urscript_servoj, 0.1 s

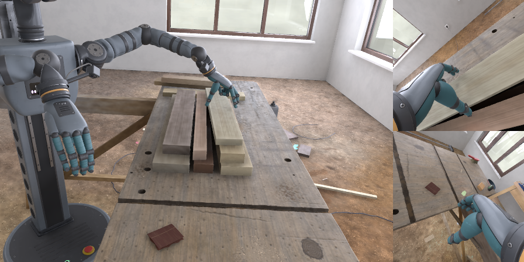R joints 101 35 -87 104 -115 86 -105, 500 -81 182, 0 1 -100, 100 -9 0, 86, tips 11 -5 124, 21 96 126, 4 96 126, -12 96 122, -28 96 107. L joints 44 108 -57 92 77 -50 46, 341 595 115, 0 0 -100, -67 -75 0, 96, tips 15 12 123, 24 -105 124, 6 -106 125, -10 -40 66, -21 -39 60. Torso joints 540. Camera 1111 -328 553, -63 65 -43, 70 72 5
servoj([1.7604, 0.6030, -1.5189, 1.8206, -2.0006, 1.5071, -1.8367]) # right
rq_move(27) # right
set_thumb([0.011, -0.005, 0.124]) # right
set_index([0.021, 0.096, 0.126]) # right
set_middle([0.004, 0.096, 0.126]) # right
set_ring([-0.012, 0.096, 0.122]) # right
set_little([-0.028, 0.096, 0.107]) # right
servoj([0.7763, 1.8928, -0.9972, 1.5999, 1.3400, -0.8688, 0.8048]) # left
rq_move(0) # left
set_thumb([0.015, 0.012, 0.123]) # left
set_index([0.024, -0.105, 0.124]) # left
set_middle([0.006, -0.106, 0.125]) # left
set_ring([-0.010, -0.040, 0.066]) # left
set_little([-0.021, -0.039, 0.060]) # left
set_torso([0.540])

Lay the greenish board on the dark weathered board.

set_ring([-0.013, 0.096, 0.122]) # right
set_little([-0.028, 0.097, 0.106]) # right
servoj([0.7597, 1.8756, -1.0422, 1.5976, 1.3038, -0.8152, 0.8510]) # left
